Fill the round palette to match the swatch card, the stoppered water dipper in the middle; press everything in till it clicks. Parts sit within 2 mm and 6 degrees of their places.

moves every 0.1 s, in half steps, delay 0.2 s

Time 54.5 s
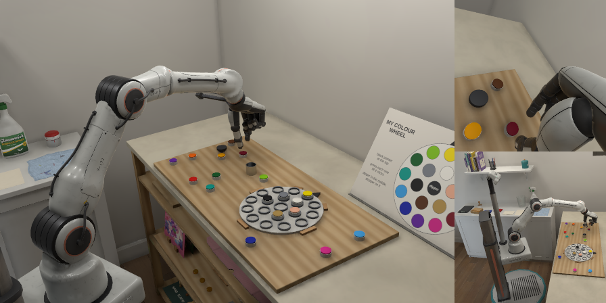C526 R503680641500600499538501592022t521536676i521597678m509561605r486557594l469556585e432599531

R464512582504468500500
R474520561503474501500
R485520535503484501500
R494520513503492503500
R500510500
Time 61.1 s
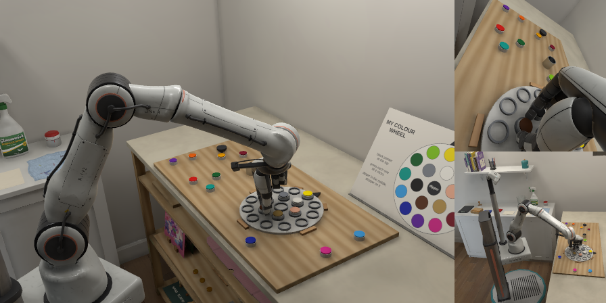C526 R517690542500600500486500599013t522543676i522590678m510564589r486561579l468559572e434583490

R499490498t500499500i500502500
R497486499t500498500i500502500
R493472505502506499500
R483462513502512499500t500498500i500502500m500500503r500499502l500499502
R459470534500518500500t500496500i500504500m500498509r500496505l501498505
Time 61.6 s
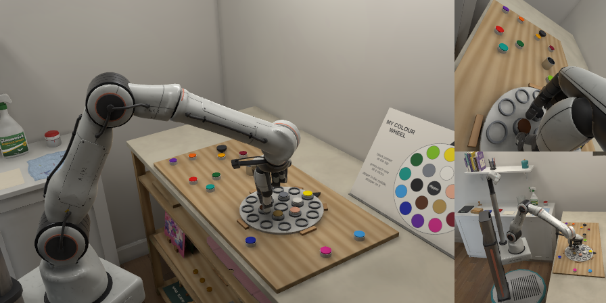C526 R517686542500600500488500599017t522540676i522592678m510564589r486561579l468559572e432582489

R434484557500520500500m499498510r500497510l502496506
R420492571500522500500m499499505r500500507l502498507
R420496571500522500500m500498506r500499504l501500505
R420498571502524499500r500500503l500500504
R419498569502524499500m500499505r500500503
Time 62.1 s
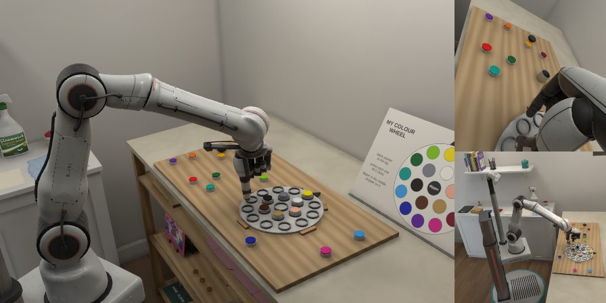C526 R498682559500600499510501600021t522537676i522597678m509561600r486558589l469556581e415576490

R419500569502522499500r500500503l500500502
R423500569502522499500m499501502r500500503l501500502
R432502559502520499500m500501502r500499502
R445506546502516499500m500501502
R466512528502510499500m500501502
